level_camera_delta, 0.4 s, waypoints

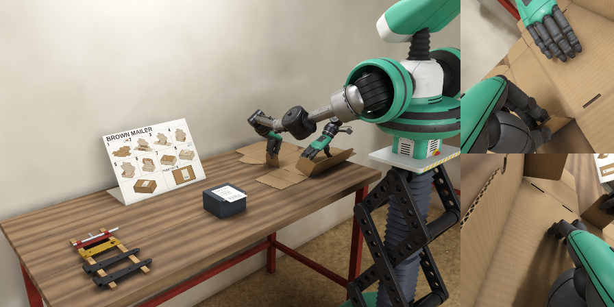R 404 714 1785, -2 100 0, -84 -2 -54, 96, tips 16 -37 105, 21 130 107, 5 133 106, -13 131 104, -31 125 83. L 182 649 1746, -4 100 7, -77 1 -64, 0, tips 18 -36 124, 26 -49 125, 5 -50 124, -12 -48 120, -28 -49 110. Base. Camera 1559, -1 34 94, 100 3 0

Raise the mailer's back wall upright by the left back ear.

R502516499500500497500t499503503i500500500m497492506r500500500l500501501 L499502500499501500500t499475490i493516493m500501500r500501500l500500500 B500500501
